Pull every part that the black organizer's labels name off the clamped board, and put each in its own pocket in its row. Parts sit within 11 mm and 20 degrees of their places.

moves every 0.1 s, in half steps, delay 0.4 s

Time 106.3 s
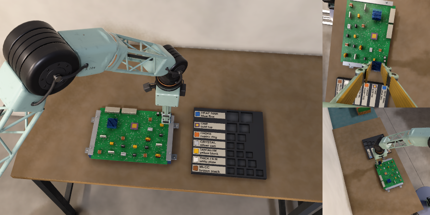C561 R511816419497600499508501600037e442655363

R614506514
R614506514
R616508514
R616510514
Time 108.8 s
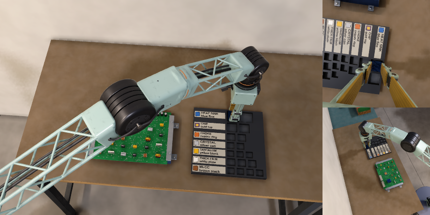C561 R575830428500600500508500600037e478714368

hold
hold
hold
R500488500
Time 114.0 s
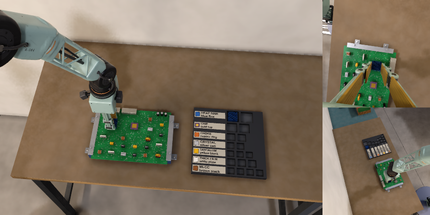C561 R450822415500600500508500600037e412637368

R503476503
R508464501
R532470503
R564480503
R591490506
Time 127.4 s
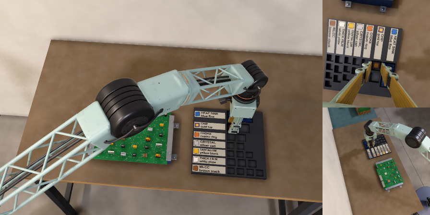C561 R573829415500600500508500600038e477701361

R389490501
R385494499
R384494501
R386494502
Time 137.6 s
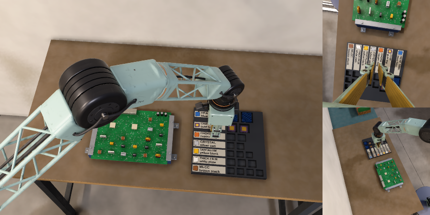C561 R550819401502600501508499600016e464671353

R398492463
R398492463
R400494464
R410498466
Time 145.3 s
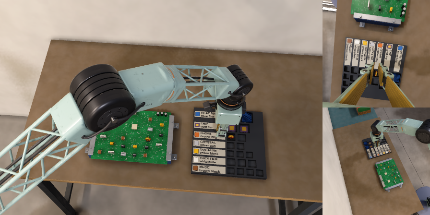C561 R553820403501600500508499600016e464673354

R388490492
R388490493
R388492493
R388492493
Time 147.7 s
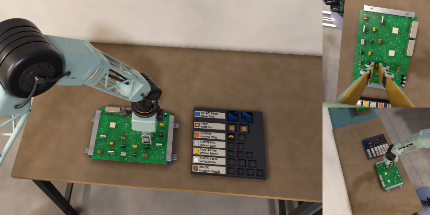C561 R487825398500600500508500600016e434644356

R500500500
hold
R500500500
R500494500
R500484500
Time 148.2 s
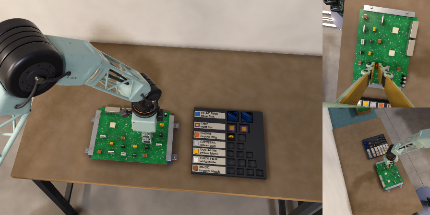C561 R487825398500600500508500600007e434644356

R500470500
R506462501
R526460500
R553468503
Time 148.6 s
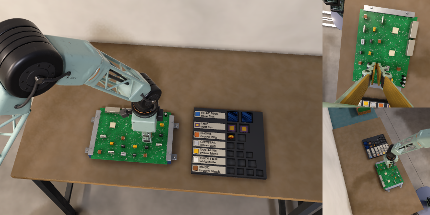C561 R487825398500600500508500600006e434644356

R581482504
R601496504
R611506506
R612508507
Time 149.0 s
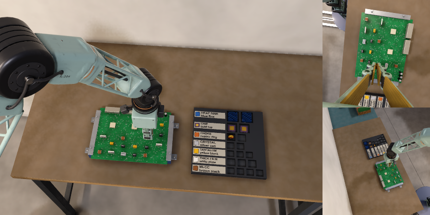C561 R490816398500600500508500600006e432640353

R611508506
R611508504
R611506504
R611506504
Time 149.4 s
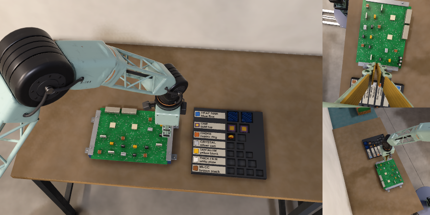C561 R508815399498600499508501600006e441647352

R611506506
R611508506
R611508506
R611508506
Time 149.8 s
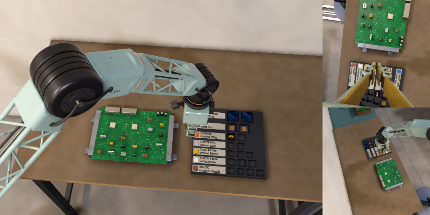C561 R535816401498600499508501600006e457663353

R609508505
R604512505
R591522506
R570532504
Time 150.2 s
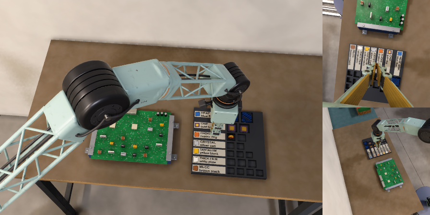C561 R555817402498600499508501600006e467675353

R540536504
R516530503
R504518502
hold
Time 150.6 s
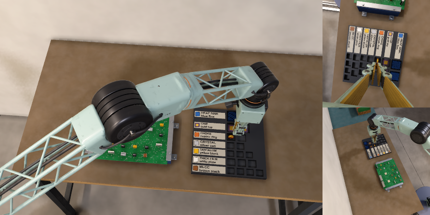C561 R577818403497600499508501600006e479696354

hold
R502512501
R506526502
R506532502
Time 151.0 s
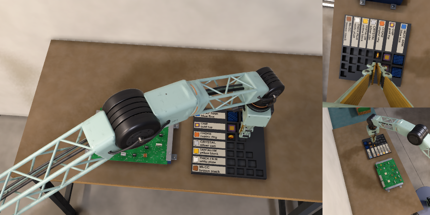C561 R582825403500600500508500600006e482702354

R502528501
R500520500
R500514500
hold
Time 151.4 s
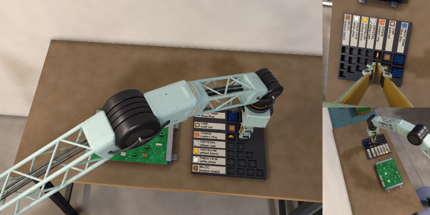C561 R583828403499600500508500600006e483706354

R500500500500500500510
hold
hold
hold
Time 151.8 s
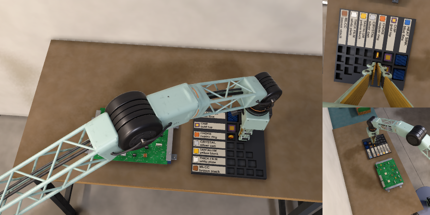C561 R583832403500600500508500600006e483707355

hold
R500488500
R497474501
R484456502
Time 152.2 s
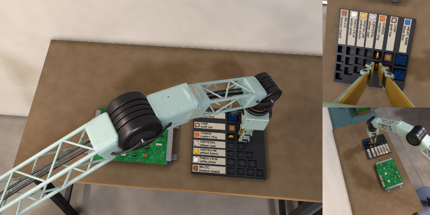C561 R583832403500600500508500600016e483707355

R469450502500500500504
R438458504
R410474507
R394488509
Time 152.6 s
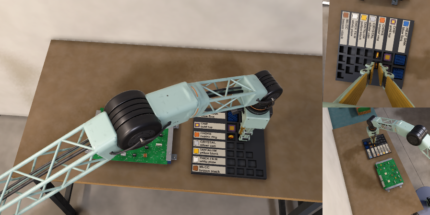C561 R582828403500600500508500600016e483706354

R392492508
R390494508
R390492508
R389494509
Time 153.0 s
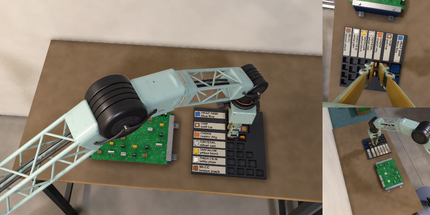C561 R565821405501600500508499600020e471683355

R389494509
R392496508
R390494508
R389494509
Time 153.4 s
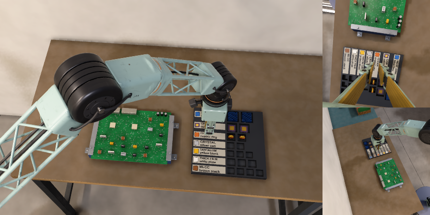C561 R544820406502600501508499600020e461670356

R391494510
R391496510
R392498508
R405504508
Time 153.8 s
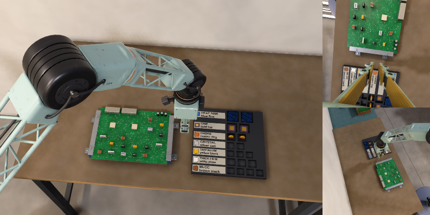C561 R520819408502600500509499600020e448657357

R425510507
R455520505
R480524502
R497518501
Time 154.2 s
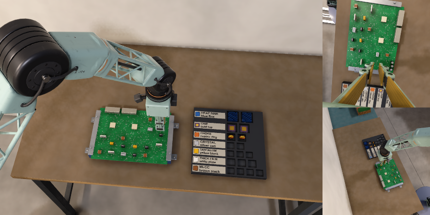C561 R497818410502600500508500600020e436647359

hold
hold
R500514500
R500528500
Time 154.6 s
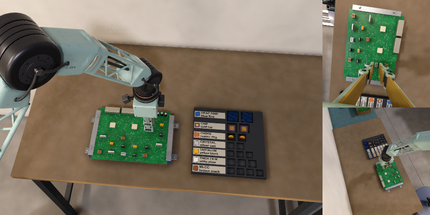C561 R489822410501600500508500600020e432646362

R502528501
R502516501
R500506500
hold
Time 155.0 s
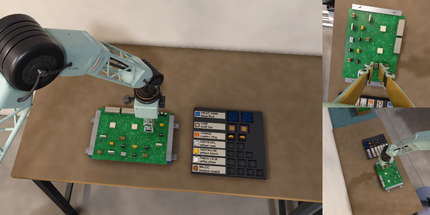C561 R489825410500600500508500600020e434648363

hold
R500500500500500500480
hold
hold
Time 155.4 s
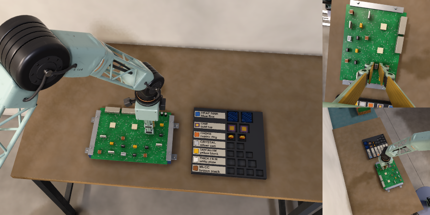C561 R489827410500600500508500600020e435649364

hold
R500498500
R500492500
R500482500
R500466500
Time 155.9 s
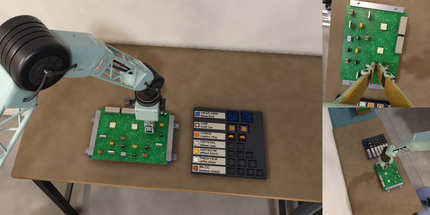C561 R489827410500600500508500600011e435649364

R504460500
R526462496
R552466490
R581484484
R600498480
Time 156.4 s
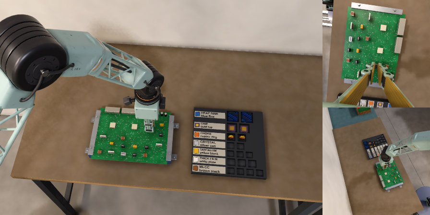C561 R489824410500600500508500600011e433647362

R607508478501500498500
R609506479
R609506479
R607508478
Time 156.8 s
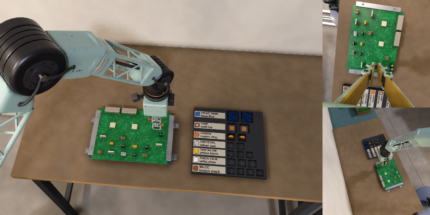C561 R499817408499600500508501600011e436647358

R607508478
R609506479
R609506479
R609508479
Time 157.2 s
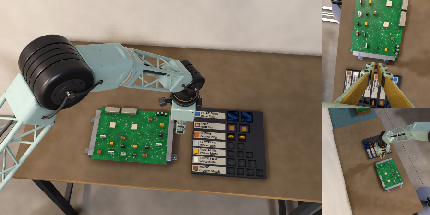C561 R522818404498600500508500600011e449656355

R609508479
R604512479
R588520483
R566530487
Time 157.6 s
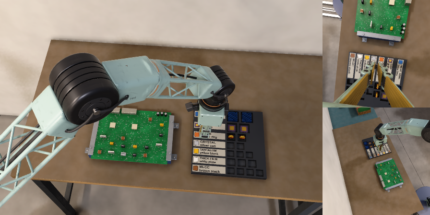C561 R544819400498600500508501600011e461668352

R537534494
R516530498
R503518499
R500506500
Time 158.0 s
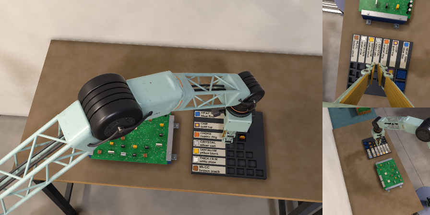C561 R566821396498600500508501600011e473682350

hold
hold
R498514499
R496526498
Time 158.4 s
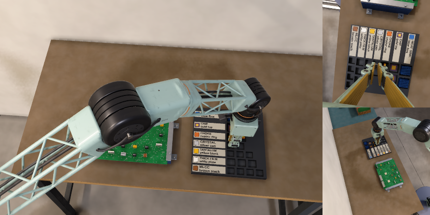C561 R571827395500600500508500600011e477688350

R496528498
R498516499
hold
R500504500500500500510
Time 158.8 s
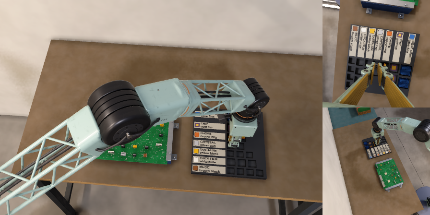C561 R571827395500600500508500600011e477688350

R500500500500500500509
hold
hold
R500498500
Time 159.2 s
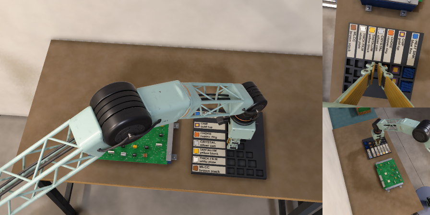C561 R570832395500600500508500600011e477689350

R500488500
R496474500
R485456500
R467448497
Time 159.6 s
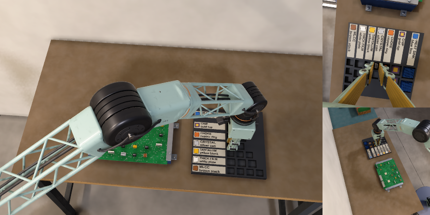C561 R570832395500600500508500600021e477690350

R436460492
R408478491
R393490491
R389492490
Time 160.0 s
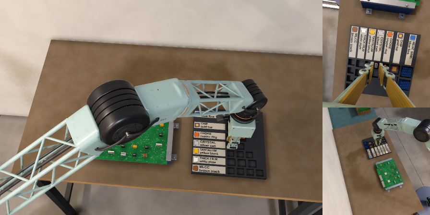C561 R569827395500600500508500600021e475685349

R390494488
R389494490
R389494490
R389496490
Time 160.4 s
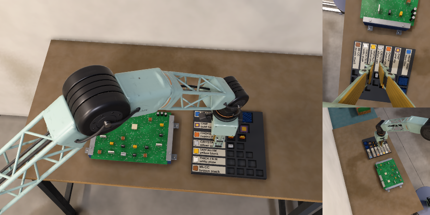C561 R551821393502600501508499600021e464668348

R389496490
R389496490
R390496488
R390496488
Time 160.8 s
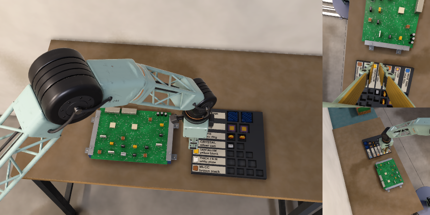C561 R528820390502600501508499600021e452654347

R389496490
R389496490
R389498490
R392498489
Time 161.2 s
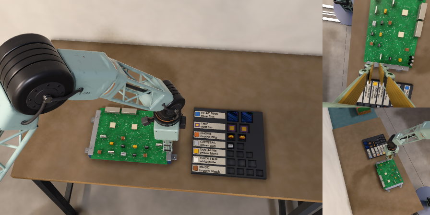C561 R504819388502600501508499600021e439643347

R404504490
R423512493
R451520497
R478522500
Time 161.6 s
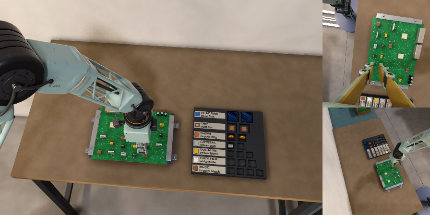C561 R480818385502600501508499600021e427634347

R496516500
hold
hold
hold
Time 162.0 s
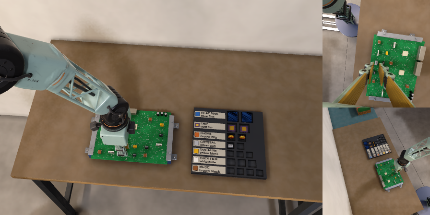C561 R463820383502600500508500600021e420631349

hold
hold
R500516500
R500530500
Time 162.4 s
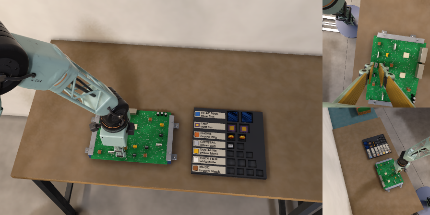C561 R463822383500600500508500600021e422632350

R502530501
R500516500
hold
R500502500
